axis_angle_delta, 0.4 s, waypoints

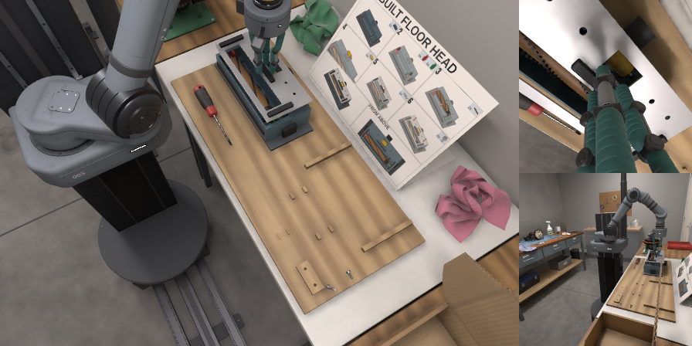R 59 474 129, 0 -1 -100, -1 100 -1, 22. Base. Camera 652 127 894, -39 22 -89, 49 87 0

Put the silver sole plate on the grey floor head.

position: 0.0 0.0 -0.9; rotation: 0.18 -0.60 -0.78 0.7; gripper: 1.2
base: 0.0 0.0 0.1
